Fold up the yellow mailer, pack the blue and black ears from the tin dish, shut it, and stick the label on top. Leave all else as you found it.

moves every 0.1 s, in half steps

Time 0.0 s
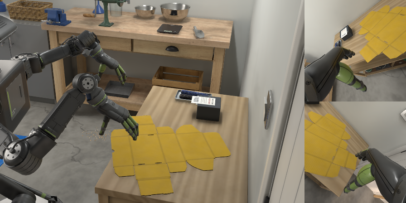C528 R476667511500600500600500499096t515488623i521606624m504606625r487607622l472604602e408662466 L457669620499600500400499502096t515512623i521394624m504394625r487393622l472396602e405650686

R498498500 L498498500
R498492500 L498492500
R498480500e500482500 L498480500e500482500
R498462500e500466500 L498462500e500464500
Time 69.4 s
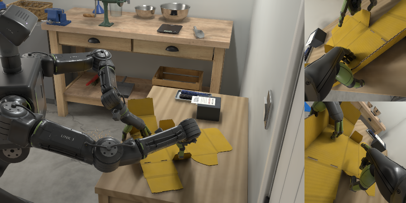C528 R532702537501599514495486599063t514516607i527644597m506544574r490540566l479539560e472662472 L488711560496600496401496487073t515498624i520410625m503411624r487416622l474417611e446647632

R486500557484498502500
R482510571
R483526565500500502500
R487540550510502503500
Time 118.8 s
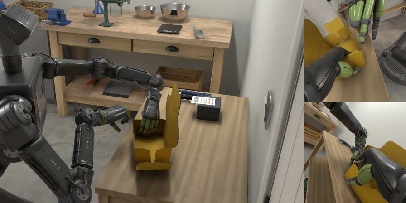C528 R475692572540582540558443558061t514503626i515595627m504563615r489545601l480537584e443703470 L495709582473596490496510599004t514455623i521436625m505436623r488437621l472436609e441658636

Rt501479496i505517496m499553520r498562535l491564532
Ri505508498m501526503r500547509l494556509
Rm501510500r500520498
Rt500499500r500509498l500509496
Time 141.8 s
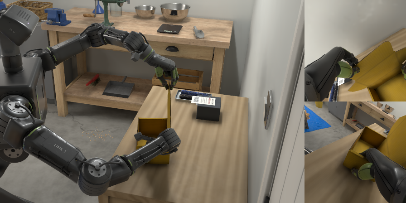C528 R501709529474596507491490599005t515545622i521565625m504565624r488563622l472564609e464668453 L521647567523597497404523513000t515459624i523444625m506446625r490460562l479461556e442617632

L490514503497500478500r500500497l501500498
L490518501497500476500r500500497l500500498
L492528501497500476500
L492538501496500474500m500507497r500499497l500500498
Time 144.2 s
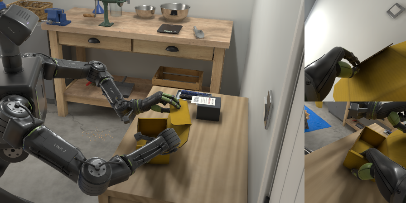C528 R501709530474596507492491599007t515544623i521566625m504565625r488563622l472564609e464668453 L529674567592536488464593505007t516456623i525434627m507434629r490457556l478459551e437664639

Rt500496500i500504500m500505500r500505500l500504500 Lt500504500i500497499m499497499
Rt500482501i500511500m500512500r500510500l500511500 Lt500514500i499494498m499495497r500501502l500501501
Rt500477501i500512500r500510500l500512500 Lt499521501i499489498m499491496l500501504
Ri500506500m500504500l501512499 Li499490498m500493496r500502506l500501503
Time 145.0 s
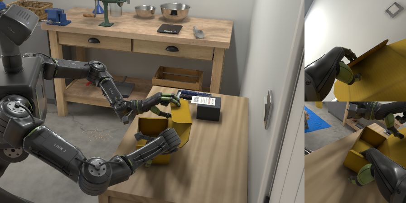C528 R501709530473596507492490599040t515520625i521574625m504574626r488575622l472577609e464668453 L528675567592538488463593505042t515478624i523421624m506421624r490459564l479461559e437664639

Li501505501m500506499r500500504
Li500505501m501506500r500500503
Li500505500m501506500
Li500504500m500506500r499500500
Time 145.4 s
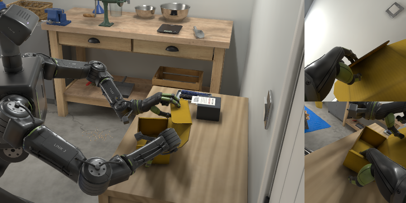C528 R501709530473596507492491599040t515519624i521574625m504574626r488575622l472577609e464668453 L529675567592537488463593505039t515478624i524425625m507425624r490460568l478461559e437664639

Lm500505500r500500499
hold
Li499502500m500504500
L496496501m499504500
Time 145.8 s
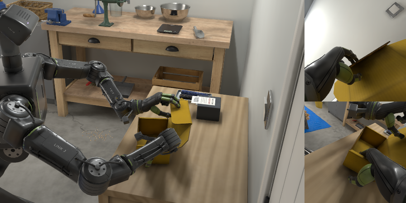C528 R501709530473596507492490599040t515519624i521574625m504574626r488575622l472577609e464668453 L529675567592538488463593505037t515478624i524426625m507426625r490460567l478461559e437664639

L492486499501500504500
L488476500501500506500m499503500
L486472500501500506500
L486472500501500506500m500502500
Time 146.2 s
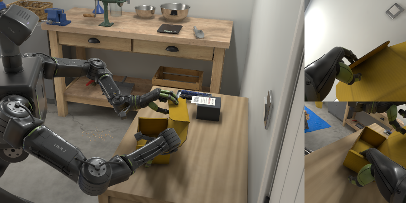C528 R501709530473596507492490599040t515519624i521574625m504574626r488575622l472577609e464668453 L526670567590541488459591505036t515478624i523427625m506428625r490460567l478461559e437662641

L486474500501500506500i500499500
L486474500501500506500m501501500
L486472498501500506500i501501500m501500500r500500499
L486470498501500504500m500499500e501474508
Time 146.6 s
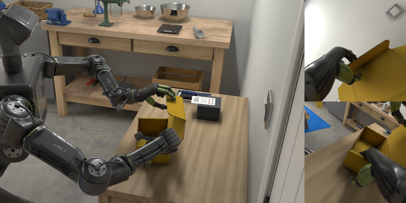C528 R501709530473596507492490599040t515519624i521574625m504574626r488575622l472577609e464668453 L523665567589545488455589506035t515478624i524427625m507429625r490460566l478461559e436658643

L486472498501500504500
R498506498 L476472501501500504500m500499500
R498500498 L460468504m500499500
R495476505499504508500 L448464506
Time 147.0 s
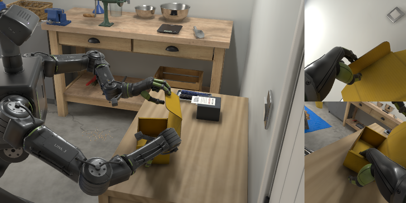C528 R501708529472596507492491599040t515519624i521574625m504574626r488575622l472577609e464668453 L517659567588547489454588506035t515478624i524428625m506428625r490460566l478461559e435653645

R490440514499512510500 L444464506
R488408516497514507500e509460491 L454470531500498514500e472464532
R483396509494512499500 L473480579502494538500e445432554
R484418504493508495500 L488488613504492554500e426418563
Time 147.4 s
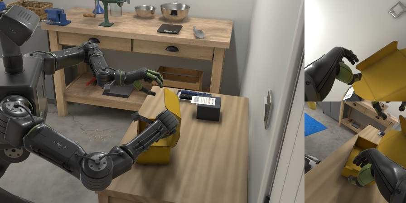C528 R499690532471596507501493600040t515519624i521574625m504574626r488575622l472577609e466661450 L509655579578562492438579506036t515478624i524428625m506428625r490460566l478461559e428645653

R490460501495504497500e503480495 L492494624503490560500e419422554
L498506622503490562500e433434536
L505526615501492564500e449452524
L511542605501492564500
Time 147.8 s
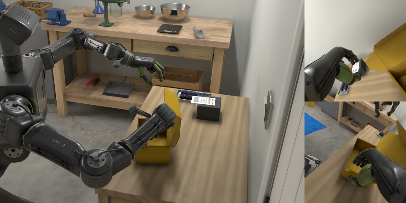C528 R498688532472596505502495600040t515519624i521574625m504574626r488575622l472577609e466658450 L509659605544590498410544502036t515478624i524428625m506428625r490460566l478461559e413632662

L516560599501492563500
L514554571501494548500
L505528532501498524500
hold
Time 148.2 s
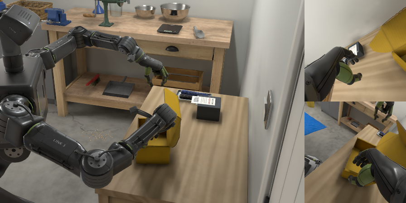C528 R498688532472596505502495600040t515519624i521574625m504574626r488575622l472577609e466658450 L511668617517599500401517499036t515478624i524428625m506428625r490460566l478461559e415629661

hold
R498496498 L497496496
hold
hold
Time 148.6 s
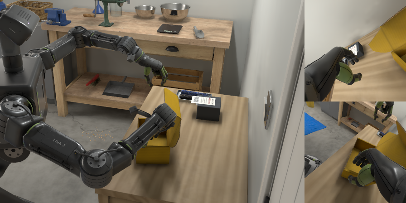C528 R498687532472596506502495600040t515519624i521574625m504574626r488575622l472577609e466658450 L510668617517598500402517499036t515478624i524428625m506428625r490460566l478461559e415629661

L500500498
hold
R498496498
hold
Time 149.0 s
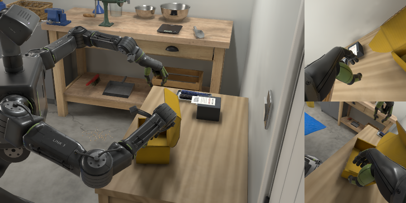C528 R498687532472596505502495600040t515519624i521574625m504574626r488575622l472577609e466658450 L511668617517598500402517499036t515478624i524428625m506428625r490460566l478461559e415629661

hold
Ri500501501
Rt500497501i500505502m500502500r500499500
Rt500487502i501515502m500510501r500486494l501494499
Rt500477501i502521501m501521501r501470477l504476491
Rt500474498i502525497m502527499r502468457l507462470
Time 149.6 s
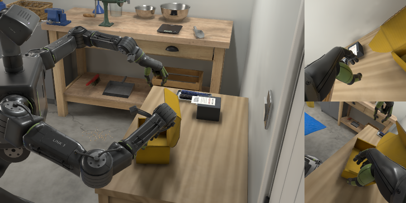C528 R498687532472596505502495600066t515506626i522589628m504585627r486559613l474567607e466658450 L511668617517598500402517499036t515478624i524428625m506428625r490460566l478461559e415629661

Rt500481497i502517497m502522499r504482455l505471457
Rr502494473l504488465
Rr500500490l500500481
Rr500500495l500501493
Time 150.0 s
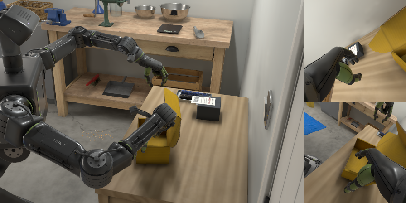C528 R498687532472596506502495600096t515488623i524606624m506606626r491540570l479538563e466658450 L511668617517598500402517499036t515478624i524428625m506428625r490460566l478461559e415629661

hold
hold
R499498496 B500502499
B500504498
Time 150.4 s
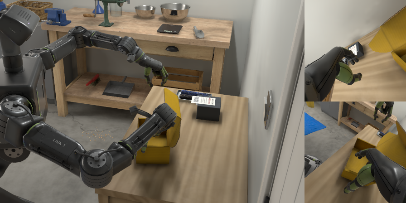C528 R498687532472596506502495600096t515487623i524606624m506607626r491540567l479539560e466658450 L511668617517598500402517499036t515478624i524428625m506428625r490460566l478461559e415629661

R499498496 B500505498
R499498496500498500500 B501505497
R499498492 B501506496
R501498490500498500500 B501508495
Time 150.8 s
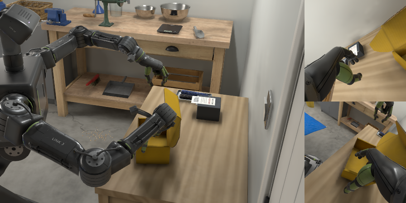C528 R499687532472596506502495600096t515487623i524606624m506607626r491540567l479539560e465658451 L511668618517598500402517500036t515478624i524428625m506428625r490460566l478461559e416629663

R499498490500498500500 B501509495
R499498490500498500500 B501510494
R499498490500496500500 B501511494
R500498488 B501512493
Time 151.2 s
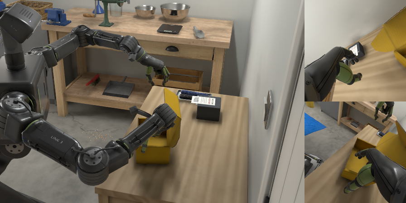C528 R498687532472596506502495600096t515487623i524606624m506607626r491540567l479539560e463658453 L512668620517598499402517502036t515478624i524428625m506428625r490460566l478461559e418629667

R502498488500498500500 B501513492
R502498484500496500500 B501514492
R502498484 B501515492
R502498486500496500500 B501515491
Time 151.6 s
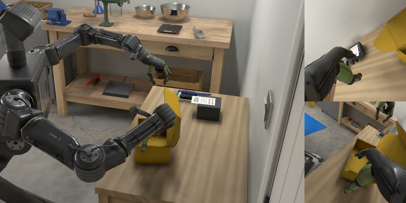C528 R498687532472596506502495600096t515487623i524606624m506607626r491540567l479539560e460658456 L514668623517598499402517504036t515478624i524428625m506428625r490460566l478461559e420629672

R502498486 B502515490
R500498484500496500500 B502516490
R501498482500496500500 B502517490
R502498484500496500500 B501517490
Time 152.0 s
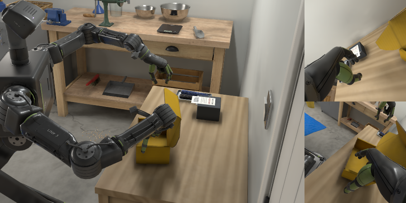C528 R499687532472596506502495600096t515487623i524606624m506607626r491540567l479539560e457658460 L516668626517598499402517507036t515478624i524428625m506428625r490460566l478461559e424629677

R502496484500496498500 B501517490
R501498482500496498500 B502517490
R501498482500496500500 L498496498 B502517490
R503500481500496500500 B502517490
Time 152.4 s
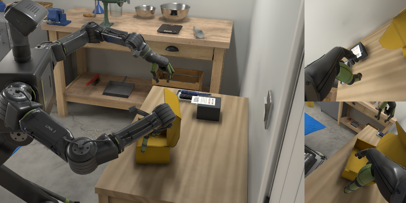C528 R498687532472596506502495600096t515487623i524606624m506607626r491540567l479539560e453657464 L518668629517598498402517510036t515478624i524428625m506428625r490460566l478461559e428629683

R502498484500496500500 B502517490
R500496484500496500500 B502517490
R502498484500496500500 B501517490
R501498482500496500500 B501516491
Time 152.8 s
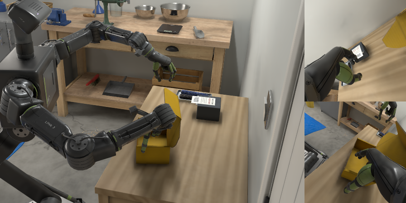C528 R499687532472596506502495600096t515487623i524606624m506607626r491540567l479539560e451657469 L520668632517599498402517513036t515478624i524428625m506428625r490460566l478461559e432629689

R500498484500496500500 B501515491
R502498484500496500500 B502515491
R502498486500496500500 B502514491
R502498488 B501513492
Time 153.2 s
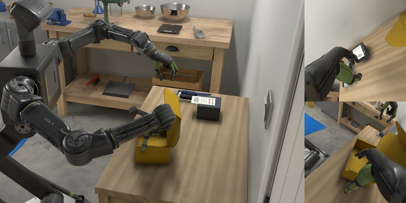C528 R499687532472596506502494600096t515487623i524606624m506607626r491540567l479539560e449657473 L523668634517598497403517516036t515478624i524428625m506428625r490460566l478461559e436629694

R500498488500496500500 B501512493
R498496486 B501512494
R500496488500498500500 B501511494
R501498490500498500500 B501510494
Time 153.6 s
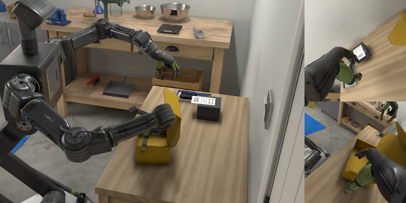C528 R499687532472596506502494600096t515487623i524606624m506607626r491540567l479539560e447656477 L524668637517598497403517518036t515478624i524428625m506428625r490460566l478461559e438629698

R499498492 B501508495
R499498492500498500500 B501507496
R499498492 B500506496
R499498494 B500505497
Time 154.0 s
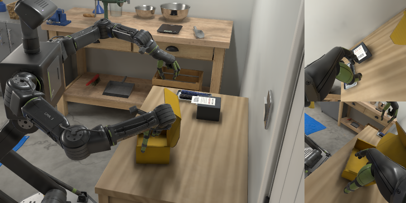C528 R498687532472596506502494600096t515487623i524606624m506607626r491540567l479539560e446656479 L525668638517598496403517519036t515478624i524428625m506428625r490460566l478461559e440629700

R499498496 B500504498
R499498496 B501503498
R498498498500498500500
hold
